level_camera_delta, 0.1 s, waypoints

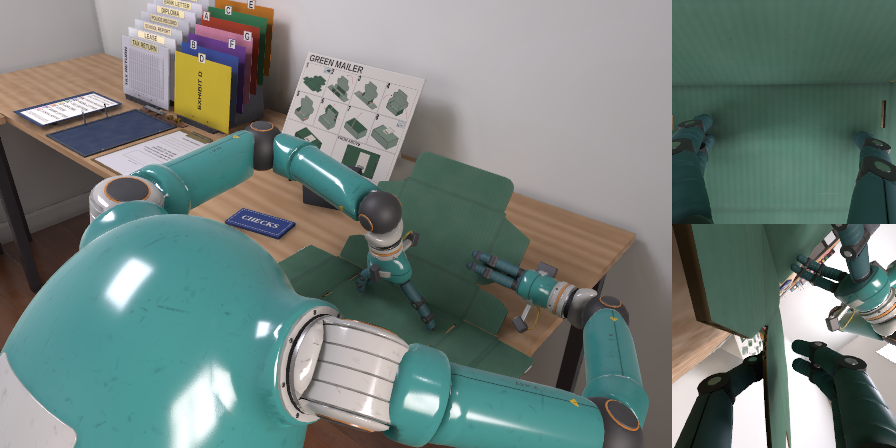R 267 633 925, -73 0 68, -53 -62 -57, 19, tips 0 -19 146, 12 16 147, -12 16 147. L 112 715 909, 17 97 19, 69 2 -73, 126, tips 0 85 140, 12 -83 142, -12 -84 141. Base. Camera 1487, 0 51 86, 100 0 0

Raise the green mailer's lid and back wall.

R498501498500499499485t500504499i500500500m500500500 L499505500500500501500t500499501i500500500m500502501 B501499500
